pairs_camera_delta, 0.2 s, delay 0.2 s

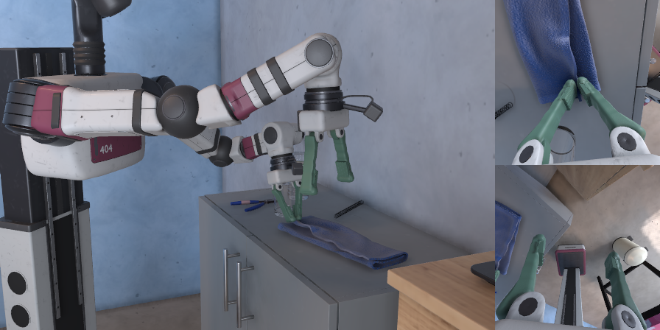R 135 27 937, 7 99 15, -65 16 -75, 100. L 115 129 1397, 18 98 -5, -83 13 -55, 2. Camera 457, 0 -98 -21

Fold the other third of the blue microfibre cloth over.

R: position x=+0 y=+0 z=+0 | L: position x=-3 y=-1 z=-2 rotation rx=-0.1 ry=-0.1 rz=+0.2 grip=+38
